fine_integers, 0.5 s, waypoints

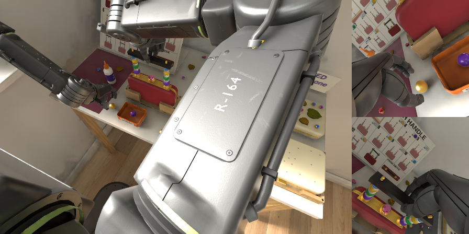R 531 25 243, 0 0 -100, 100 0 0, 15, tips 12 25 105, 20 52 105, 5 52 106, -8 36 47, -19 35 42. L 425 166 41, -1 0 -100, -99 -17 1, 45, tips 13 -11 104, 20 -68 105, 6 -68 105, -8 -34 55, -18 -33 50. Base. Camera 149 -220 644, 47 17 -87, 41 -91 4
53103,2467,24299,22186,22210,-25,1451,1199,2482,10473,1999,5182,10548,475,5204,10555,-816,3578,4710,-1856,3527,4249,42547,16644,4126,23965,-20205,-66,4520,1266,-1052,10435,1986,-6844,10489,564,-6820,10526,-840,-3367,5530,-1793,-3294,4990,0,0,0

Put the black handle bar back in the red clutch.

53106,2472,24315,22181,22214,-24,2369,1188,1894,10511,2007,5759,10567,493,5728,10577,-822,3589,4703,-1840,3528,4237,42541,16664,4125,23969,-20208,-74,4529,1270,-1013,10439,1967,-6887,10486,518,-6866,10465,-844,-3358,5528,-1780,-3303,4971,10,-4,-1
